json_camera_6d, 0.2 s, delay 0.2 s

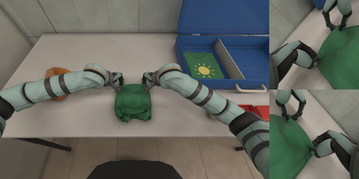R 55 -16 585, -13 58 80, -31 -79 52, 3, tips 14 34 103, 18 50 105, 3 50 104. L -71 -16 585, 13 58 80, -30 80 -52, 4, tips 15 -33 102, 17 -48 105, 3 -50 104. Base. Head 0 44. Camera 497, 0 -55 -83
{"right": {"position": [0.055, -0.016, 0.585], "rotation": [-0.940, 0.182, -0.288, -0.313, -0.794, 0.522], "gripper": 0.003, "thumb": [0.014, 0.034, 0.103], "index": [0.018, 0.050, 0.105], "middle": [0.003, 0.050, 0.104]}, "left": {"position": [-0.071, -0.016, 0.585], "rotation": [0.944, 0.173, -0.282, -0.303, 0.796, -0.524], "gripper": 0.004, "thumb": [0.015, -0.033, 0.102], "index": [0.017, -0.048, 0.105], "middle": [0.003, -0.050, 0.104]}, "base": [0.000, 0.000, 0.000], "head": [-0.002, 0.769]}

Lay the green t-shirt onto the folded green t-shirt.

{"right": {"position": [0.055, -0.016, 0.583], "rotation": [-0.940, 0.182, -0.288, -0.314, -0.793, 0.522], "gripper": 0.000, "thumb": [0.015, 0.048, 0.097], "index": [0.017, 0.037, 0.100], "middle": [0.004, 0.044, 0.102]}, "left": {"position": [-0.071, -0.015, 0.583], "rotation": [0.944, 0.173, -0.282, -0.303, 0.795, -0.525], "gripper": 0.000, "thumb": [0.015, -0.047, 0.097], "index": [0.017, -0.034, 0.100], "middle": [0.004, -0.044, 0.102]}, "base": [0.000, 0.000, 0.000], "head": [-0.002, 0.768]}
